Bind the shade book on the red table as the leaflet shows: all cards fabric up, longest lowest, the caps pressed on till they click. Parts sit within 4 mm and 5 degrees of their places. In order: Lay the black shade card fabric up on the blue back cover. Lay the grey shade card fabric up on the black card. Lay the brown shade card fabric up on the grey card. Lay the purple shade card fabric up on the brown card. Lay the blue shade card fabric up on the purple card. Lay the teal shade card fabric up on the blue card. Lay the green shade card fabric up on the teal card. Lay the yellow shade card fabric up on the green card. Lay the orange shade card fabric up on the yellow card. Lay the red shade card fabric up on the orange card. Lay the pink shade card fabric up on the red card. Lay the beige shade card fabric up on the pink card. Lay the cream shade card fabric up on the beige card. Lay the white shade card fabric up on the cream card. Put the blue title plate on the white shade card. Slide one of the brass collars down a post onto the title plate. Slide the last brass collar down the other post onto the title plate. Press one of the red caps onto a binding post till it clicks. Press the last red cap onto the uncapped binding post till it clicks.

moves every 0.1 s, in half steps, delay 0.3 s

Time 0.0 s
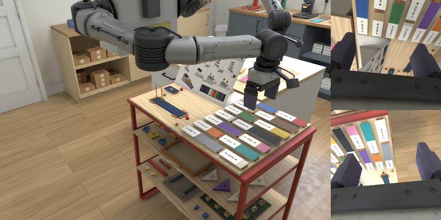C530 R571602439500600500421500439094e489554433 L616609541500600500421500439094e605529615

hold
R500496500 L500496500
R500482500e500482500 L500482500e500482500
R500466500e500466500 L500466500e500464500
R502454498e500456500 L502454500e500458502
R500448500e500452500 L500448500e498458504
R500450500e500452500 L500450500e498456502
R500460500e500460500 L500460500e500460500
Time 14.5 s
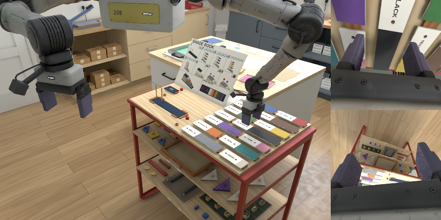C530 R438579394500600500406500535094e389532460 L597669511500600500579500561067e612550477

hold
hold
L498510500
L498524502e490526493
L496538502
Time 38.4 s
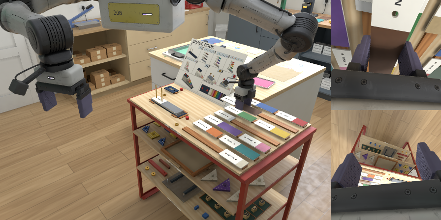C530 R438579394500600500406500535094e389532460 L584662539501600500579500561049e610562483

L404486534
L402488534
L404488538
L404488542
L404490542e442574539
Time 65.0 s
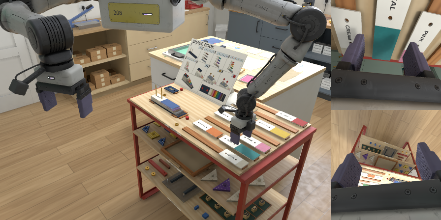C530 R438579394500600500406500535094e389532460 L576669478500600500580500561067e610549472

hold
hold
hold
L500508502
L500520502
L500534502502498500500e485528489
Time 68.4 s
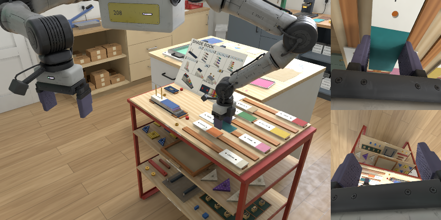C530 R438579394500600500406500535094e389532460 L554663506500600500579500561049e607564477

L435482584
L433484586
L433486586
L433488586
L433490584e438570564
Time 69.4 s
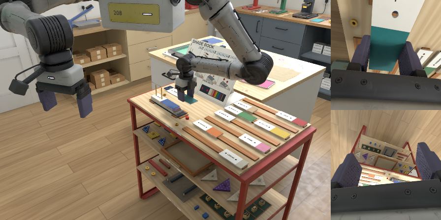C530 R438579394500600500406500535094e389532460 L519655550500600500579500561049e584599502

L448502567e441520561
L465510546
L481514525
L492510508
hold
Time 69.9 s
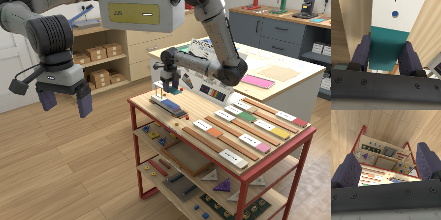C530 R438579395500600500406500535094e389532460 L501654574500600500579500561049e564610524

hold
hold
L500504500
L500510500
L500512500
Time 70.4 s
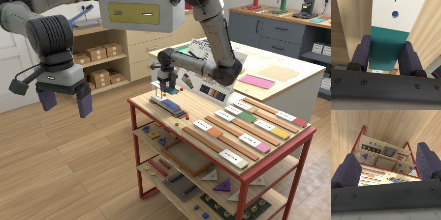C530 R438579394500600500406500535094e389532460 L499656576500600501579500561049e563610524

L500510500
L500512500
L500516500
L500526500
L500536502
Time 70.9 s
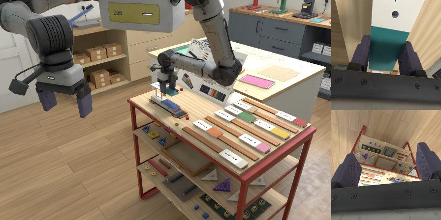C530 R438579394500600500406500535094e389532460 L499659576500600500579500561049e563610524

L500544500
L500546500
L500544500
L500538500
L502524500
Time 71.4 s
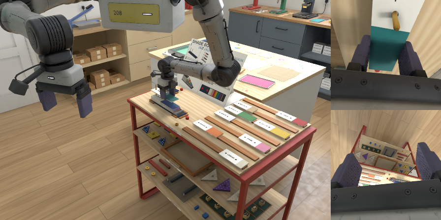C530 R438579394500600500406500535094e389532460 L499668576500600500579500561049e562611524

L500510500
hold
L500502500
hold
hold
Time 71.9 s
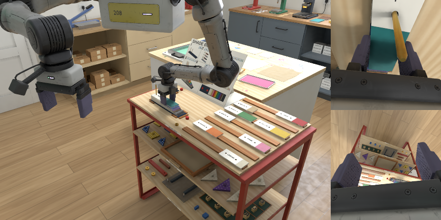C530 R438579394500600500406500535094e389532460 L499675576500600500579500561049e560612524

L500502500500500500518
hold
hold
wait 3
L500492500
L504480500
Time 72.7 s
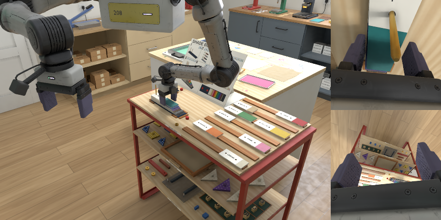C530 R438579395500600500406500535094e389532460 L500675576500600500579500561067e560612524

L522470493
L547466485e543486476
L573470478
L590484471
L600496468
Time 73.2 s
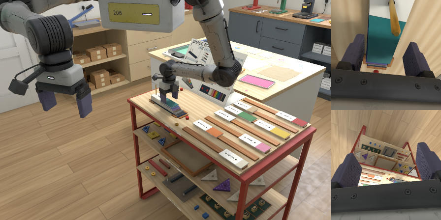C530 R438579395500600500406500535094e389532460 L502670575500600501579500561067e563611523

L602500468
L600500468e567454452
L600500468e561452452
L602502466e560446457
L602500468e556442461
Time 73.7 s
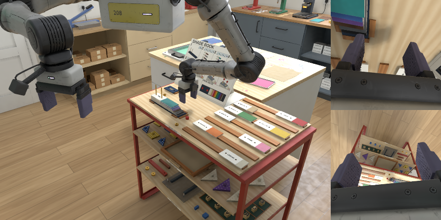C530 R438579394500600500406500535094e389532460 L528667566500600500579500561067e582601512

L602500468e552440463
L600502468e546440465
L602500468e542440468
L602500468
L602500466
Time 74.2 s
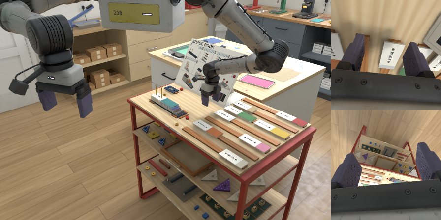C530 R438579394500600500406500535094e389532460 L559668556500600500579500561067e601583498

L602500468
L596504468
L588508471
L569510478
L543514488500500498500
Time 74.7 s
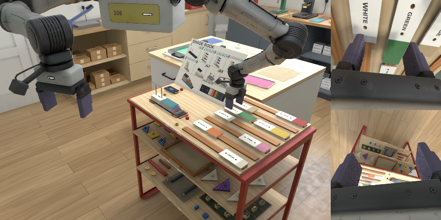C530 R438579394500600500406500535094e389532460 L587668547500600500579500561067e610567491

L518514495
L504508498
hold
hold
hold
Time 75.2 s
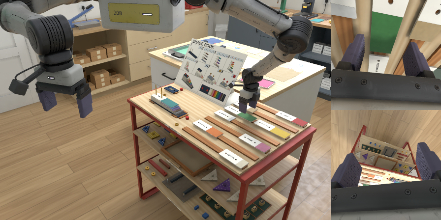C530 R438579395500600500406500535094e389532460 L598671544500600500579500561067e611564490

hold
L498508500
L496520500498502500500e490520501
L494534500
L496542498
L498534498
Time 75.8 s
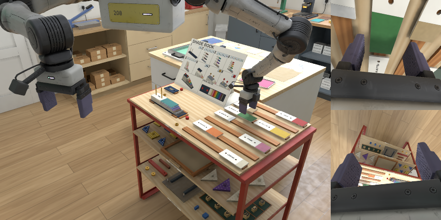C530 R438579394500600500406500535094e389532460 L598672544500600500579500561067e611565490

L500522500
L500512500
L500504500
hold
L500500500500500502460
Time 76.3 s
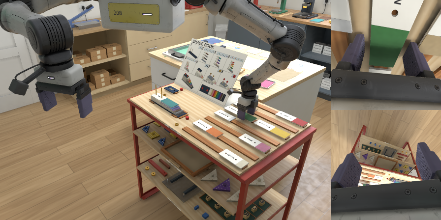C530 R438579394500600500406500535094e389532460 L597681544500600499580500561067e607572492

L500500500500500502460
L500500500500500500460
hold
L500500500500500500460
L500500500500500500460
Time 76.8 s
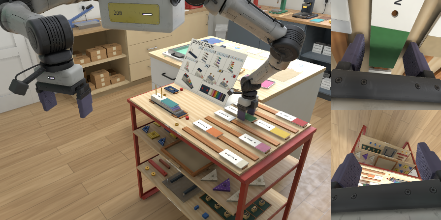C530 R438579394500600500406500535094e389532460 L597681544500600499580501561061e607572492

L500500500500500500490
L500500500500500500490
L500498500500500500490
L500486500
L500472500
L502452500
L500434500
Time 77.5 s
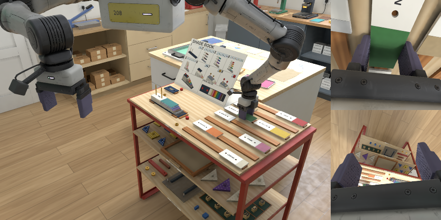C530 R438579394500600500406500535094e389532460 L597680544500600499580501561049e608571492

L494426502
L482424507
L459434514
L437446522e500498498
L417470527
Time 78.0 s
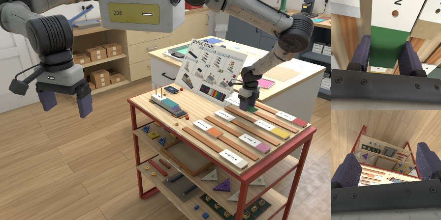C530 R438579394500600500406500535094e389532460 L596664544500600499579500561049e613559489

L406488529
L398496534
L398500534
L400500532
L400498532e458574534
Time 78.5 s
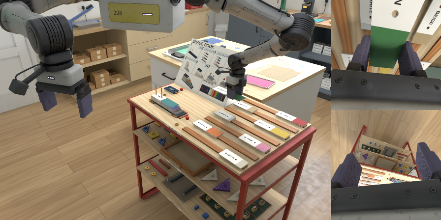C530 R438579394500600500406500535094e389532460 L575654551500600499580500561049e610567492

L400498534
L400500532
L400498534
L400498532
L400500532e431562548
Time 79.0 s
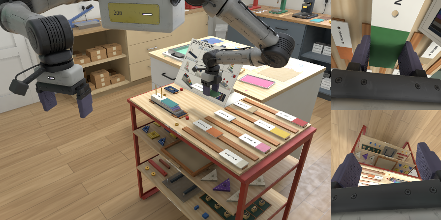C530 R438579394500600500406500535094e389532460 L547654560500600499580501561049e598586503

L402500534e425558548
L400498532e423552550
L404498532
L412504529
L423508524
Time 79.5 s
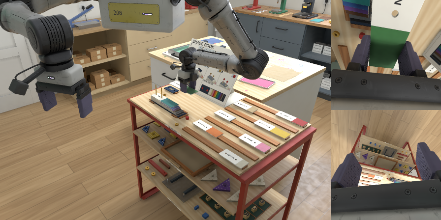C530 R438579394500600500406500535094e389532460 L520653569500600499580500561049e579603518

L449512517
L472514508
L490510503
hold
hold
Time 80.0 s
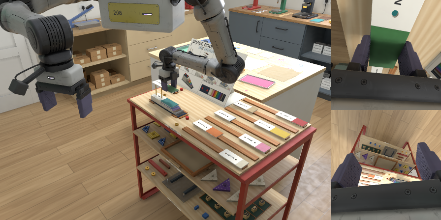C530 R438579395500600500406500535094e389532460 L500655576500600499579500561049e566609527

hold
L502504498
L502506496
L502508496
L500510498
L500514500
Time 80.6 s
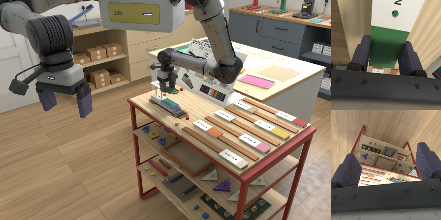C530 R438579395500600500406500535094e389532460 L499657576500600499579501561049e565609527

L500516500
L500524500
L500534500
L500540500
L500542500e487508491
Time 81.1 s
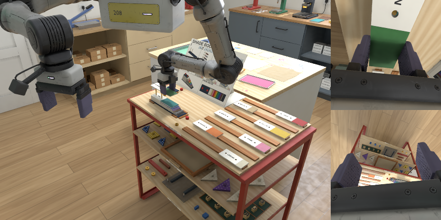C530 R438579395500600500406500535094e389532460 L499661575500600499579501561049e564609526

L500540500
L500534500
L502522500
L502510500
hold
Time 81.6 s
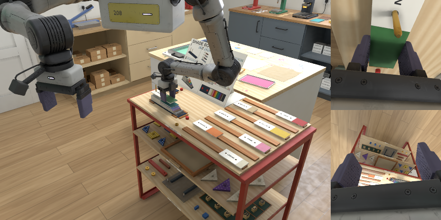C530 R438579394500600500406500535094e389532460 L499671575500600499579501561049e562611525

L500500500
hold
hold
L500500500500500500518
hold
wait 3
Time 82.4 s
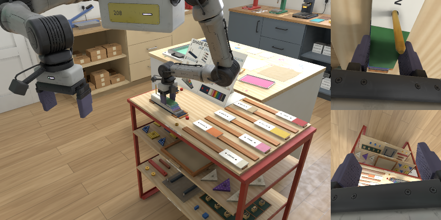C530 R438579394500600500406500535094e389532460 L499674575500600499579501561049e561611525

hold
L502494500
L504482498
L521470489
L547464475
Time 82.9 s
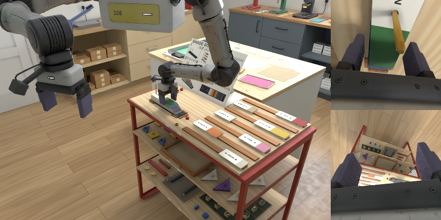C530 R438579394500600500406500535094e389532460 L499674575500600499579501561067e561611525

L572472462
L585486451
L593498447e575460438
L597502446
L597502446
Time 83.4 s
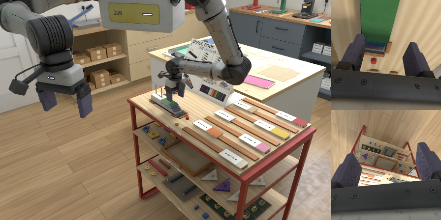C530 R438579395500600500406500535094e389532460 L514666567500600500579500561067e576605516

L595500448
L597502448
L597502448
L597502446e549432447
L595502446
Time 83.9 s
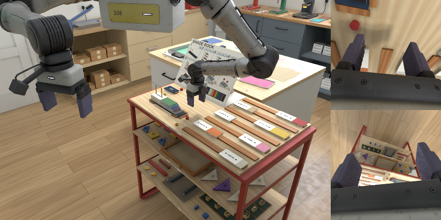C530 R438579394500600500406500535094e389532460 L540666553500600500579501561067e595589500

L595502446
L597500448
L597500448
L597502446
L597502446
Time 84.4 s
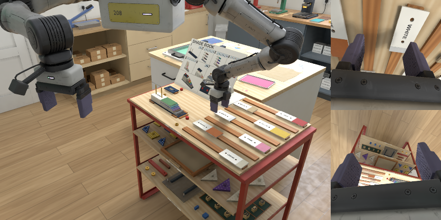C530 R438579395500600500406500535094e389532460 L567667538500600500579500561067e608570489

L597502448
L595502448
L595500446
L597500446
L597500446
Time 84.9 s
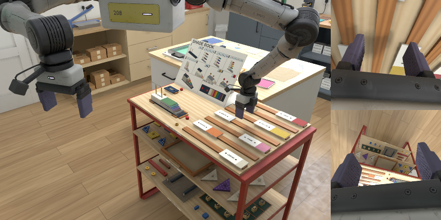C530 R438579394500600500406500535094e389532460 L594667523500600499579501561067e614553483

L593504451
L588508455
L566512464
L541516478
L519514489
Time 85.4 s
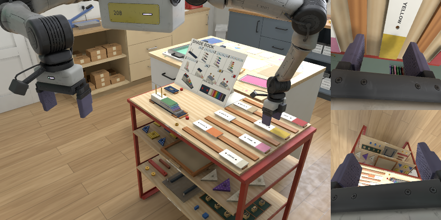C530 R438579394500600500406500535094e389532460 L620668509500600500580501561067e615545482

L506508498502500500500
hold
hold
hold
L498508500
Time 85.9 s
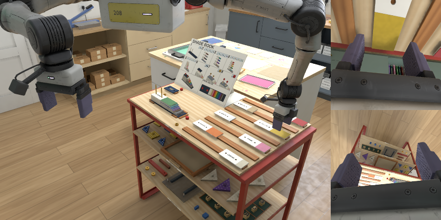C530 R438579394500600500406500535094e389532460 L626671506500600501580500561067e615547482

L498520500498500498500
L498534502e490536501
L500542502
L500536498
L500522502
L500512502
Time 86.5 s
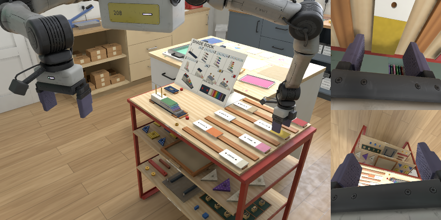C530 R438579394500600500406500535094e389532460 L625675506500600500580500561067e614551482

hold
hold
L502498500500500500460
L502500500500500500460
L500500500500500500460
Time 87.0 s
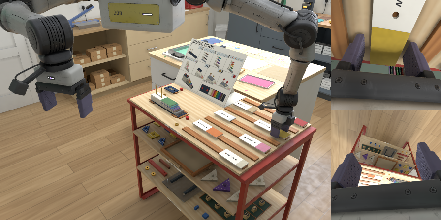C530 R438579394500600500406500535094e389532460 L625681506500600500580500561067e612557483

hold
L500500500500500500460
L500500500500500500460
L500498500500500500490
L498488500500500500490
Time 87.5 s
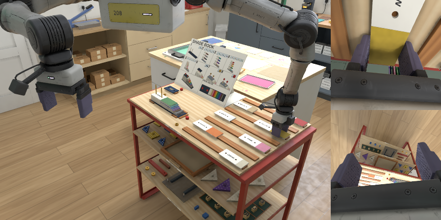C530 R438579394500600500406500535094e389532460 L625681506500600500579500561050e612557484

L494476502500500500490
L477462513
L453454527
L432458538
L418468545
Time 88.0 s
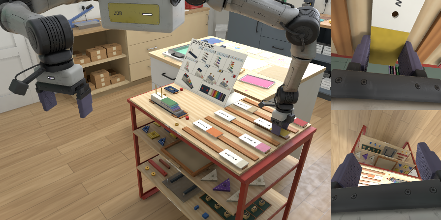C530 R438579394500600500406500535094e389532460 L624677507501600499580500561049e613554483

L411474547
L411478549
L411478549
L409480549
L411480549
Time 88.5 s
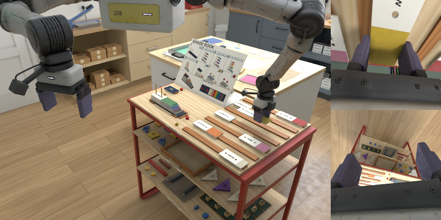C530 R438579394500600500406500535094e389532460 L601667519501600500579500561049e614549482

L409480549e487544511
L409482549e483552513
L409484547e481558519
L411484551
L411486551
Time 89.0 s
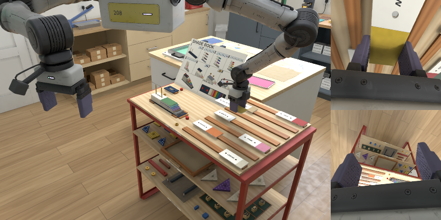C530 R438579394500600500406500535094e389532460 L576661533500600499579500561049e612559485

L409488549
L409488549
L407488551
L409490549e447574547
L409492549
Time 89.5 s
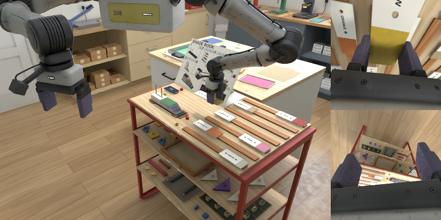C530 R438579394500600500406500535094e389532460 L551657547501600500580500561049e604578495

L409494549
L409494551
L409494551
L409496549e423552558
L411496547e421546557
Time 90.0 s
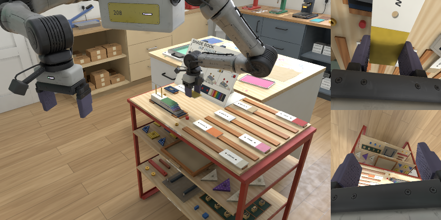C530 R438579394500600500406500535094e389532460 L528655560500600500579500561049e592593507

L418500543e427536554
L430504538e437526546
L453510527
L475514513
L490510505
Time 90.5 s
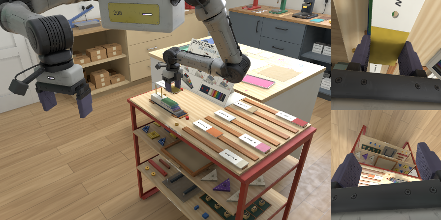C530 R438579395500600500406500535094e389532460 L503654574501600499579500561049e568608526

hold
hold
hold
L502504498
L502506496
L500508498
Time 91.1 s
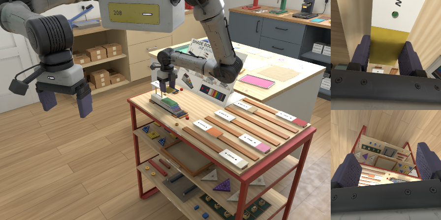C530 R438579394500600500406500535094e389532460 L499656576500600500579500561049e565609528

L500510500
L500512500
L500516500
L500524500
L500530500
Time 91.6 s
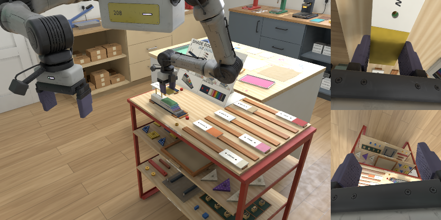C530 R438579395500600500406500535094e389532460 L499659575500600500579500561049e565609527

L500536500
L500540500
L500536500
L500530500
L500520500
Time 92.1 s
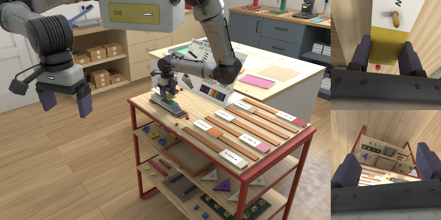C530 R438579394500600500406500535094e389532460 L499668575500600499579500561049e563610526

L500510500
hold
hold
L500500500500500500518
hold
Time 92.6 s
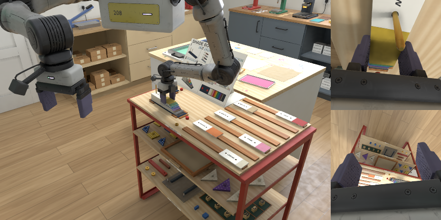C530 R438579394500600500406500535094e389532460 L499673575500600500579500561049e562610526

hold
hold
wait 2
L502498500
L502490498
L506478494
